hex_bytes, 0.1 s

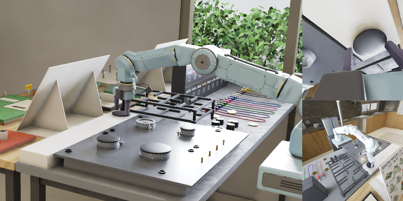R -73 514 1935, 1 100 1, -56 -1 83, 71. Base. Camera 585, 1 23 97, 100 -5 0

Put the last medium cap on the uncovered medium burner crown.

8057FD82D80080080006D800800800
